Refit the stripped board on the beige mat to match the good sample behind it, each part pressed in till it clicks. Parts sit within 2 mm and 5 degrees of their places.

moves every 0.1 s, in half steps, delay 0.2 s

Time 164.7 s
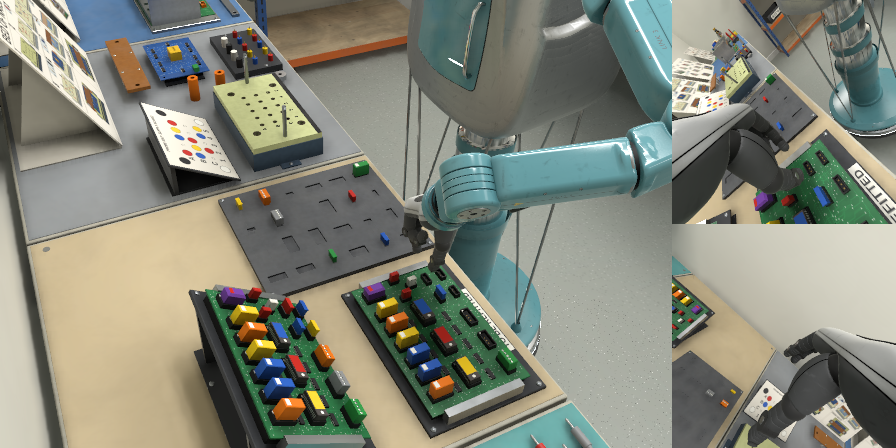C542 R484598482500600500410500457096t515488623i521606624m504606625e484557563 L533680435503600494542494410017t515475624i515430625m506456574e607618418

L453500593504500502500
L453500593504500502500
L452500591504500502500
L452500591
L452502591504500502500
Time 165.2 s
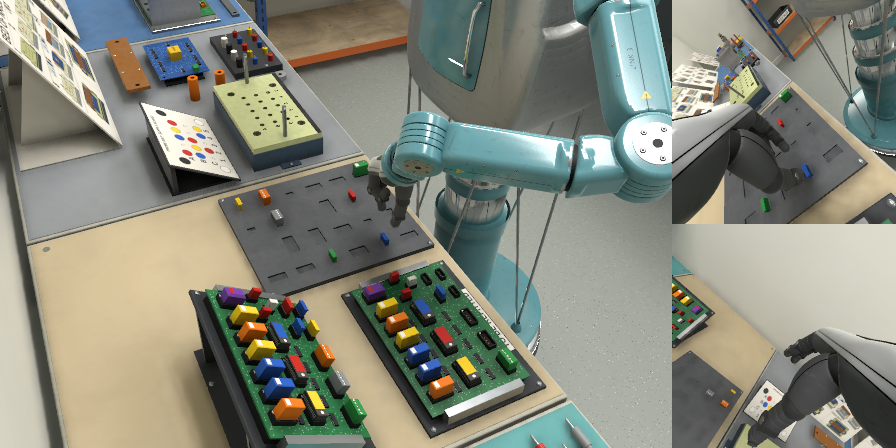C542 R484598482500600500410500457096t515488623i521606624m504606625e484557563 L520680460501600497542497410016t515475624i515431625m506456574e594630422

L455506589e441534531
L466520568e456526528
L480536539501500502500e479522523
L492534517
hold
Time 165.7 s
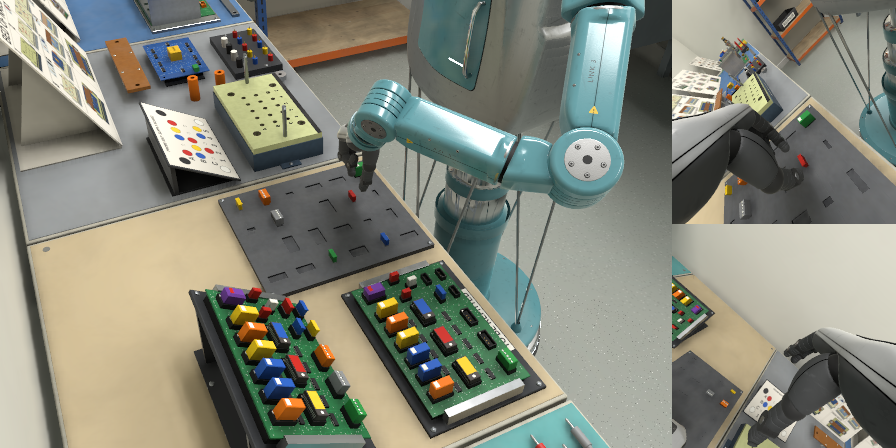C542 R483598482500600500410500457096t515488623i521606624m504606625e484557563 L509683481501600499542499409016t515475624i515431625m506456574e581638430

hold
L500500500
hold
L499510498
L499522498
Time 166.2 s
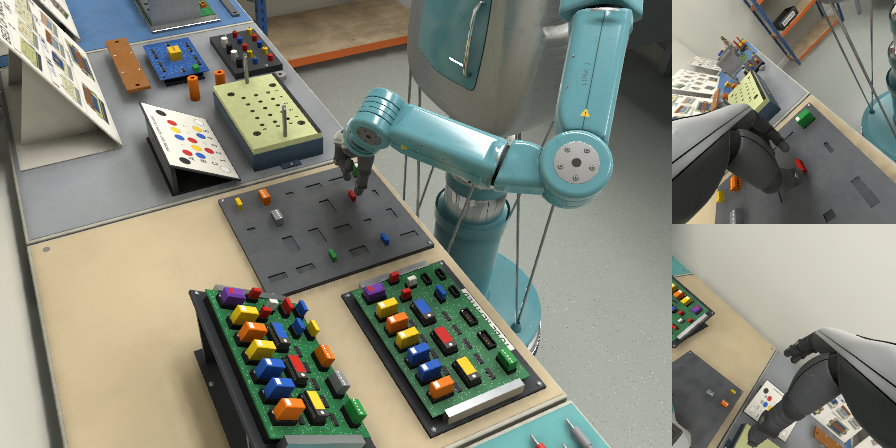C542 R484598482500600500410500457096t515488623i521606624m504606625e484557563 L509686482500600499542499409016t515475624i515431625m506456574e581639431

L499528498502498499500
L499526498
L500518500
L500508500
hold
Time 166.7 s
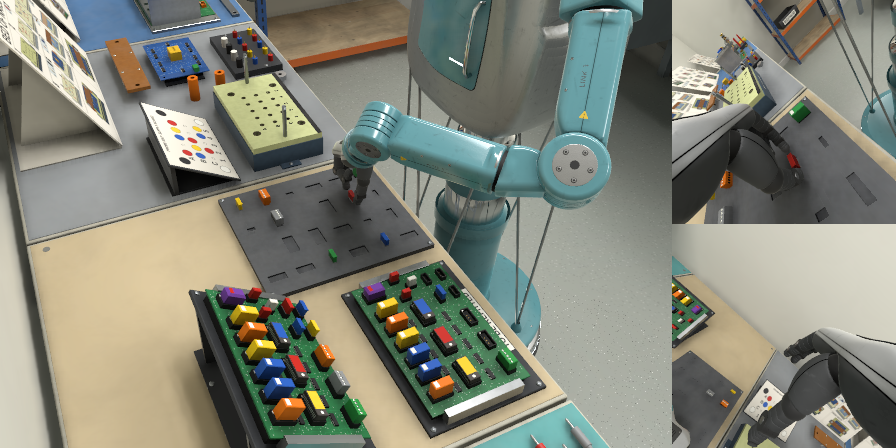C542 R484598482500600500410500457096t515488623i521606624m504606625e484557563 L508692482500600500543500410016t515475624i515431625m506456574e582641432

hold
Lt500498500i500503500
Lt500497500i500504500
Lt500497500i500504500
Lt500496500i500505500
Li500505500
Lt499496500
